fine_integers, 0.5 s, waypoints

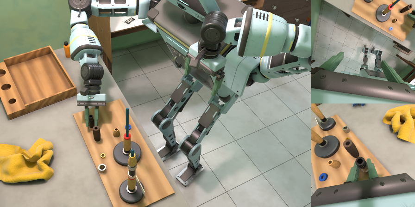R 563 -75 45, 45 55 -71, 77 -63 0, 23. L 299 210 356, 0 0 -100, 0 -100 0, 110. Base. Camera 920 620 1061, -47 -46 -75, -75 66 7
56349,-7453,4530,-23790,-11289,-9843,2314,29914,21042,35565,-31412,-1,-4,11000,0,0,0

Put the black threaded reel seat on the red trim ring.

56349,-7453,5730,-23764,-11421,-9875,45,29907,21042,35565,-31415,-1,-3,11000,-13,-42,-3
